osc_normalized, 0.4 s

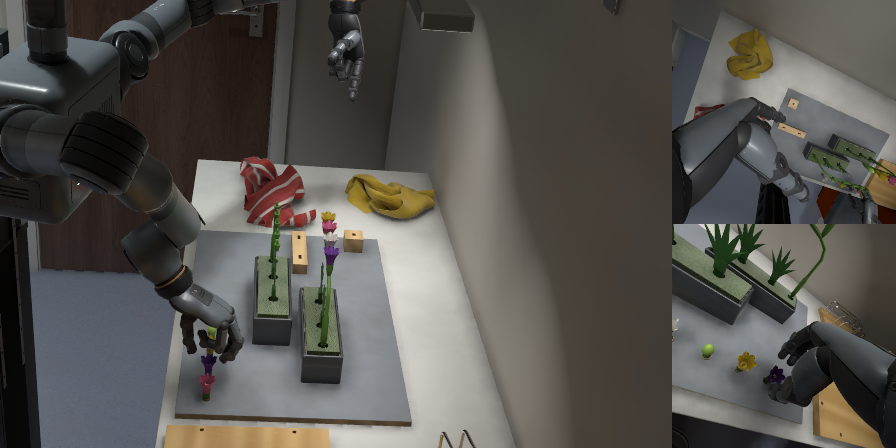R 389 -147 75, -1 0 -100, 100 7 -1, 41, tips 17 18 124, 26 76 125, 6 76 125, -13 41 66. L 488 424 388, -11 -85 -52, -26 -48 84, 70, tips 17 12 122, 29 -105 124, 6 -44 75, -13 -41 66. Base. Camera 752 -1475 1092, -11 87 -48, 98 18 9

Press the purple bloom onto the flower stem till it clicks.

[0.001, -0.003, -0.032, 0.007, -0.005, -0.004, 0.13, 0.000, 0.000, 0.000, 0.000, 0.000, 0.000, 0.000, 0.000, 0.000, 0.000, 0.000, 0.000, 0.000, 0.000, 0.000, 0.000, 0.000, 0.000, -0.47, 0.000, 0.000, 0.000, 0.000, 0.000, 0.000, 0.000, 0.000, 0.000, 0.000, 0.000, 0.000, 0.000, 0.000, 0.000]
